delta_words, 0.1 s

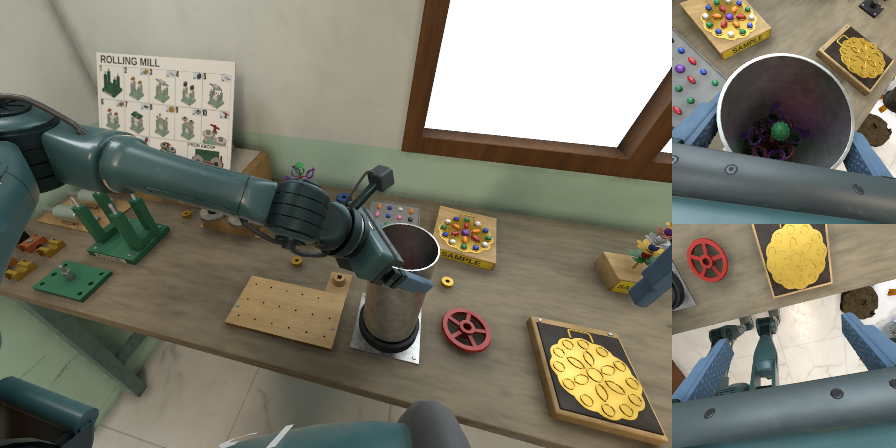R 382 260 169, 0 100 0, 96 0 -27, 110. L 108 346 312, 72 65 25, 32 0 -95, 100. Base. Head 16 41. Camera 546, 0 66 75, 100 0 0

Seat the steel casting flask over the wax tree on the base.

R near 1 L near 1 tipaway 0 close 10
